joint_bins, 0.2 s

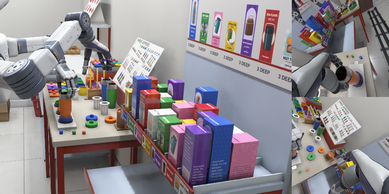R joints 101 68 -68 115 99 -81 15, 474 -250 1165, 0 0 -100, 82 57 0, 96, tips 15 -12 123, 21 106 124, 4 106 125, -13 107 122, -28 104 102. L joints 91 32 -86 132 68 -65 45, 374 -27 1002, 0 0 -100, -50 86 0, 58, tips 15 -10 124, 24 -83 125, 6 -83 125, -10 -41 63, -22 -39 57. Torso joints 672. Base. Camera 228 -1577 1471, 32 90 -29, 95 -32 5

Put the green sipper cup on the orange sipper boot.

129 127 128 127 129 127 128 255 128 128 128 128 128 128 128 128 128 128 128 128 128 128 128 138 133 136 122 149 127 116 152 128 128 128 128 128 128 128 128 128 128 128 129 127 128 129 126 128 128 128
